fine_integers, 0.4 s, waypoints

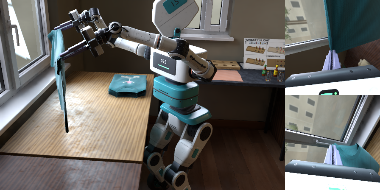R 559 -546 1291, 72 -58 -38, -39 11 -91, 4. L 763 39 1291, 88 -26 -40, -38 14 -91, 3. Base. Camera 1236 1246 1651, -55 -73 -39, -80 60 2
55871,-54609,129137,-11688,20064,-14526,375,76319,3946,129068,-12901,17696,-11309,343,0,0,0

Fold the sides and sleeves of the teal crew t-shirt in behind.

55325,-54448,129931,-11189,20142,-14699,231,77638,3476,129841,-12574,17666,-11708,201,1,-1,-1
